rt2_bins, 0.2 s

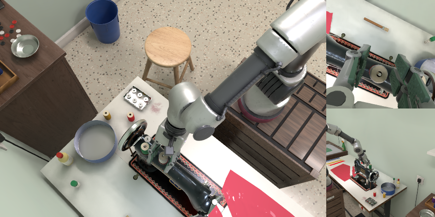R 725 -203 276, 49 8 -87, 17 -99 0, 48. Camera 854 -85 1138, -28 -24 -93, -66 75 0

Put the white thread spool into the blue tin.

0 128 128 126 128 128 128 146
